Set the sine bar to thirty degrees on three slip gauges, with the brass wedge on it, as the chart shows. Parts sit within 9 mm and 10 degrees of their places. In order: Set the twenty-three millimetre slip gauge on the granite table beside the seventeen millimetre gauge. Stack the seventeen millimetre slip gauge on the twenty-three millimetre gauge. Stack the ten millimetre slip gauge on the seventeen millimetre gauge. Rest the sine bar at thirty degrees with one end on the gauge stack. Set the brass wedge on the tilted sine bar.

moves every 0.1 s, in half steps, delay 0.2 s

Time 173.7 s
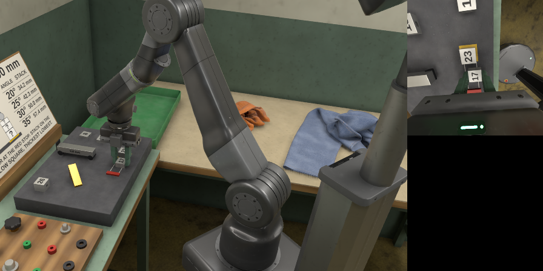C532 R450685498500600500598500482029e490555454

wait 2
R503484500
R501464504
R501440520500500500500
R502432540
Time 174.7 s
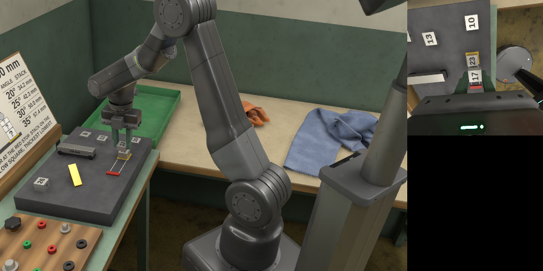C532 R450672507500600500599500483029e495552455

R501516502
hold
hold
hold
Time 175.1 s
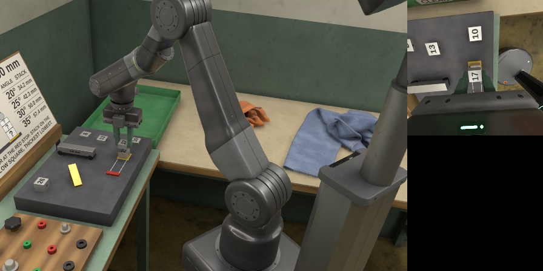C532 R450676510500600500599500483029e493554458

R502506499
R502516499
R503518497
R502512499500500500513
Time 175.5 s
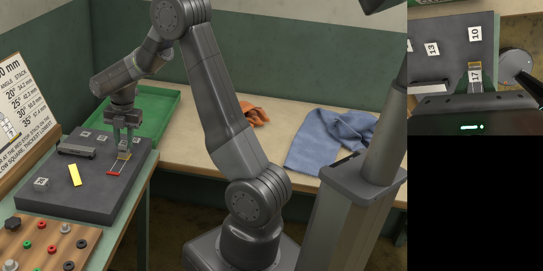C532 R450678510500600500599500483029e493555458

R502504499
hold
hold
hold
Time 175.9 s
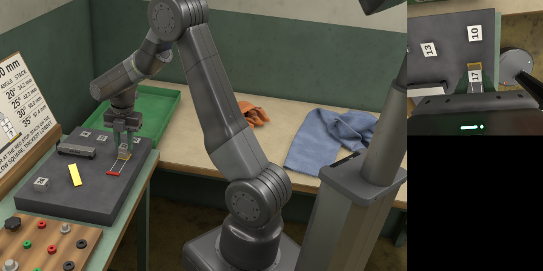C532 R450679510500600500599500483039e492556459

hold
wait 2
R504472505
R506450516500500500503
R516458552
